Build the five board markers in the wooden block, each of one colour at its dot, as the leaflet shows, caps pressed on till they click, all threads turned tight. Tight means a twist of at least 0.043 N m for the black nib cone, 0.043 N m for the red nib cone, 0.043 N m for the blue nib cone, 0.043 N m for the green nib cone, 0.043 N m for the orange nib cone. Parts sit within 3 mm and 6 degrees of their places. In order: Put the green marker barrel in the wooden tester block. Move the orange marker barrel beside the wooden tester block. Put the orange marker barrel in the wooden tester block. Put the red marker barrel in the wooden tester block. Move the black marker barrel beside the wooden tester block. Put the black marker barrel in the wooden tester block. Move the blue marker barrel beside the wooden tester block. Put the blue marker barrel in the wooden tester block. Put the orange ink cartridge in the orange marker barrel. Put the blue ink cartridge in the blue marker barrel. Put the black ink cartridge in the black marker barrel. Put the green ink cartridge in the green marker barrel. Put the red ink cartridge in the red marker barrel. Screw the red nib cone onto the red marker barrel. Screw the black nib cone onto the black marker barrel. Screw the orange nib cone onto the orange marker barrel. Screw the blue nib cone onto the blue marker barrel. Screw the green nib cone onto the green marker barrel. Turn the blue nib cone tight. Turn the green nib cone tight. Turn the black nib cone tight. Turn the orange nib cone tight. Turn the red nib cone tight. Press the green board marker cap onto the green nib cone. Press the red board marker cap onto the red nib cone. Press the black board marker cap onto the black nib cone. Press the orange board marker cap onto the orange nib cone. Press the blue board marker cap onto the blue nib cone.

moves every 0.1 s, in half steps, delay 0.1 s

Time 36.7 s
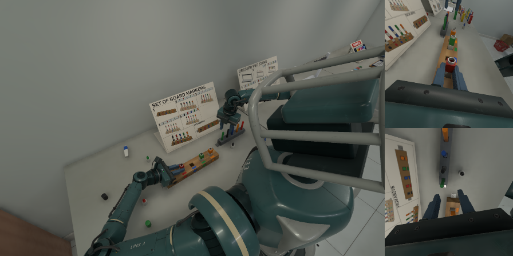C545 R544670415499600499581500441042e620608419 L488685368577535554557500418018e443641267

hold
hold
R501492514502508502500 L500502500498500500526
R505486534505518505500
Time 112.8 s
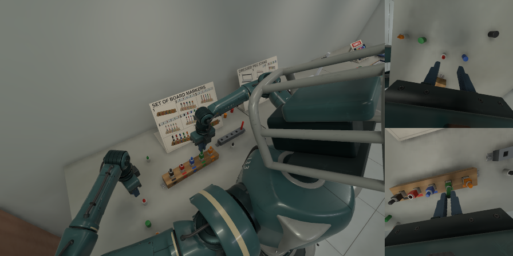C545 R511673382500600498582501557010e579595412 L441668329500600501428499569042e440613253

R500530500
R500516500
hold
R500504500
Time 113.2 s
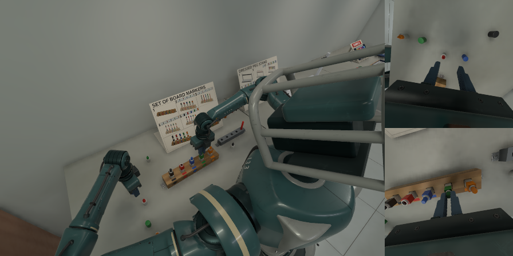C545 R511679382500600498582501557010e577600412 L441668329500600501428499569042e440613253

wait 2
R500502500500500500520 L506512501500502500500
L516528501500506500500
R500500500 L525558501500516500500
R500496500 L529580500498524500500
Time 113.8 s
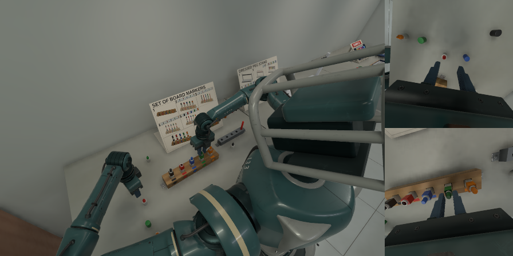C545 R511679382500600498582501557024e577600412 L442671330500600501429499570042e440613254

R503484504 L520572498498524498500
R510472510 L508546500500520498500
R535464532e545470513 L502520500
R560464557 L500506500
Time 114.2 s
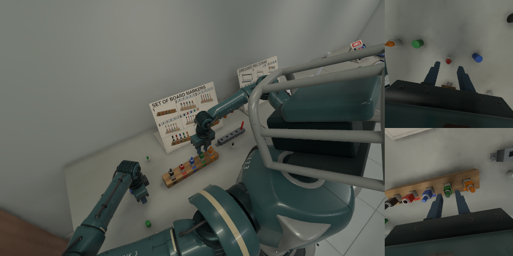C545 R512676383500600498582501557030e579598412 L446685330500600500441500581042e440616256

R578472576 L500500500
R583482581500500500500
R586488585
R588492583
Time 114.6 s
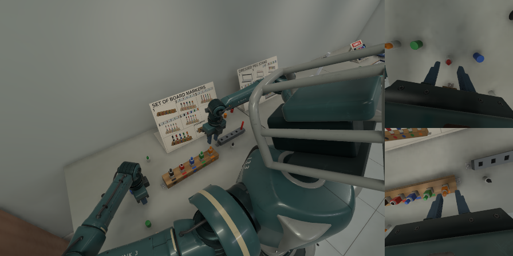C545 R527670398499600499582501557030e598594417 L446686330500600500442500582042e440616256

R590494584e602502500
R588494585502500500500e597500493
R588496585e589506488
R588500585e585514485
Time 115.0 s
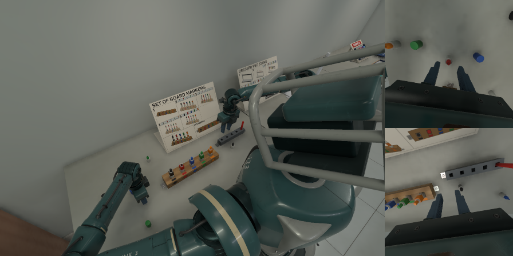C545 R546668416499600499582501558030e620595417 L446686330500600501442500582042e440616256

R586502583e574516483
R586506583e564512481
R583514577
R573520569
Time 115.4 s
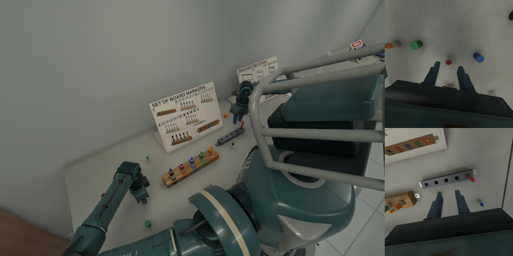C545 R564668433499600499582501558030e636598413 L446686330500600501442500582042e440616256

R545524544
R520524520
R505516505
hold
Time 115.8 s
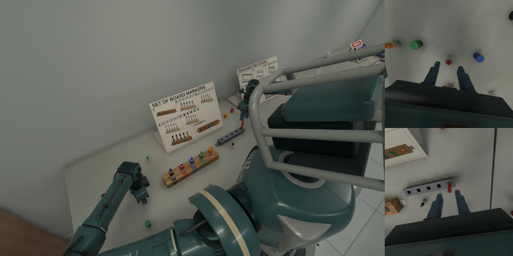C545 R575673443499600499582501558030e642601412 L446686330500600500442500582042e440616256

R500500500502502500500
hold
hold
hold
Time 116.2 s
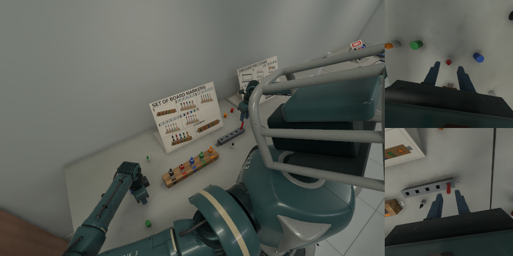C545 R575674444500600500582500557030e642601411 L446686330500600500442500582042e440616256

R498516498500498500500
R500530498500498500478
R502536498
R500532500
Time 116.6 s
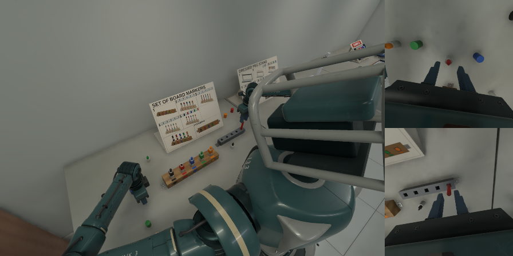C545 R575678443500600500582500558021e642602412 L446686330500600500442500582042e440616256

R500518500
hold
hold
R502508500498500500497
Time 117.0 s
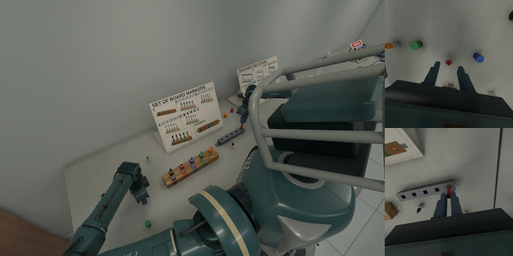C545 R575680443499600501582500558010e641604412 L446686329500600501442500582042e440616256

hold
hold
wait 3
R502492498
R500472498
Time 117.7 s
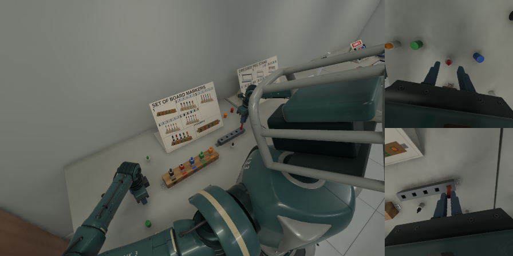C545 R575680444499600500582501558010e641604412 L446686329500600501442500582042e440616256

R495446497
R490428490e501472496
R465430468
R436440445
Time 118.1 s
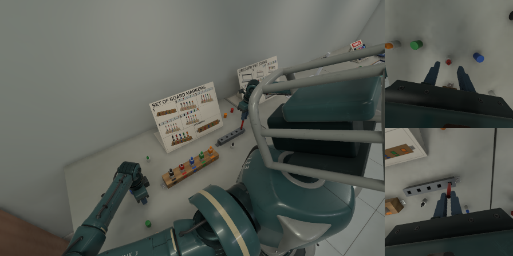C545 R574670442499600500582501558010e642600411 L446686330500600500442500582042e440617256

R417454429
R412468424
R409474420e423468515
R406478417e415466513
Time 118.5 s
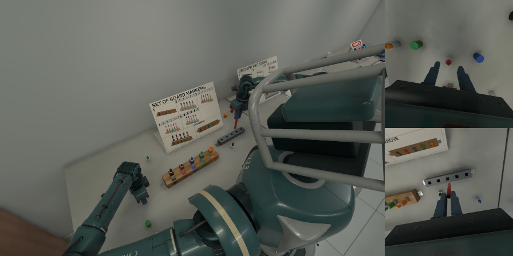C545 R559660429499600500582500558010e633595414 L446686330500600500442500582042e440617256

R408480416e410470508
R406482417
R406484417500500500500
R406486419
